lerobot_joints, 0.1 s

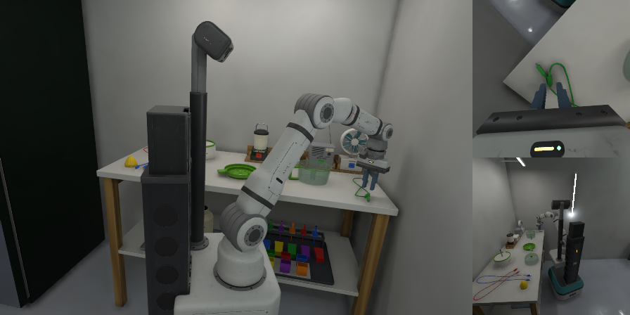R joints -24 29 80 0 70 -10, 604 241 51, 1 1 -100, -56 83 0, 21. Torso joints 237. Base. Camera -70 -689 452, 13 95 -30, 99 -12 6
{"j1.pos": -23.8, "j2.pos": 29.2, "j3.pos": 79.6, "j4.pos": 0.3, "j5.pos": 70.2, "j6.pos": -10.2, "grip.pos": 19, "t1.pos": 237.3, "forward.pos": 0.0, "left.pos": 0.0, "turn_left.pos": 0.0}

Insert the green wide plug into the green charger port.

{"j1.pos": -23.9, "j2.pos": 29.9, "j3.pos": 78.5, "j4.pos": -0.3, "j5.pos": 71.4, "j6.pos": -9.9, "grip.pos": 19, "t1.pos": 237.4, "forward.pos": 0.3, "left.pos": 0.0, "turn_left.pos": 0.0}
